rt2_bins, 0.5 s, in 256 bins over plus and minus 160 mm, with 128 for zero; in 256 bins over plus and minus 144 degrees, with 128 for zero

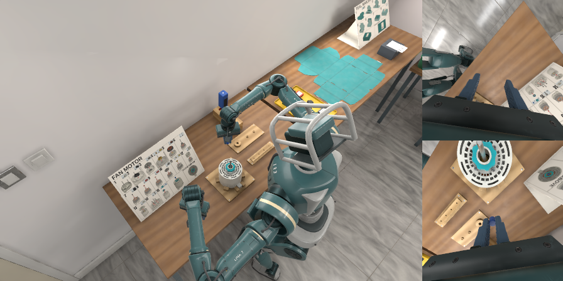R 426 -82 960, 0 0 -100, 71 70 0, 14. L 321 328 996, 0 0 -100, 97 25 0, 55. Base. Camera -11 625 2147, 35 -46 -82, -83 -56 -4

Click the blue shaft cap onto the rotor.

0 76 192 173 128 128 128 255 128 128 128 128 128 128 129 128 128 128
